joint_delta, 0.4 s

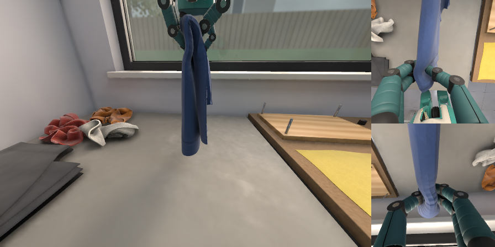R joints 98 31 -51 57 71 -105 -33, 610 -103 1095, 17 -4 -98, 26 97 0, 4, tips 0 -18 145, 12 2 146, -12 4 147. L joints 115 30 -73 90 -84 89 -19, 439 -73 1110, 23 -5 -97, -25 -97 0, 0, tips 0 -8 141, 12 -25 146, -12 -25 146. Torso joints 483. Base. Head -9 26. Camera 199 -14 1070, 89 -14 -44, -15 -99 0

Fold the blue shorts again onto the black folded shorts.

R501501500502499500501496t500533481i500477486m500475485 L502501500502500501502500t500481484i500520492m500522492 B500500500 E500500
